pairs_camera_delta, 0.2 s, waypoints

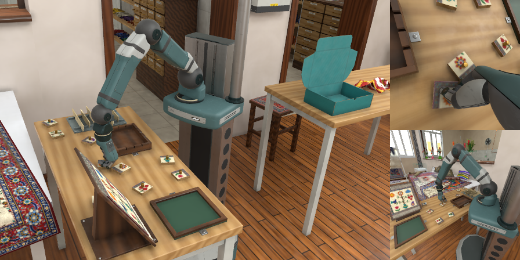R -378 134 1538, -56 55 62, 66 75 -6, 0, tips 44 49 118, 20 43 117, 5 41 112. Base. Camera 864, 5 -89 -46

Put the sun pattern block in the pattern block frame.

position x=+0 y=-4 z=-2 thumb thumb_x=-5 thumb_y=-1 thumb_z=+2 index index_x=+0 index_y=+1 index_z=+0 | base forward=+0 left=+0 turn_left=+0.0
